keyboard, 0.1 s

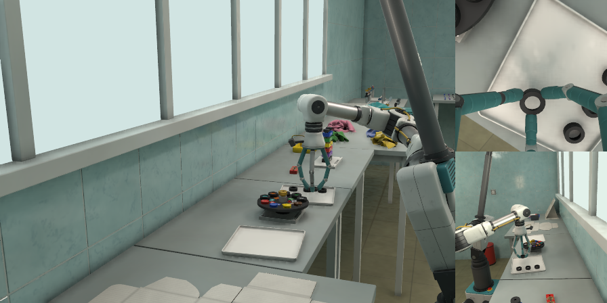R 292 494 1661, 0 100 0, 25 0 97, 26, tips 0 -17 198, 18 10 199, -18 11 199. Base. Camera 1361, 0 21 98, 100 2 0

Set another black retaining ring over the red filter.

> a16 r8 s15 q3 x15
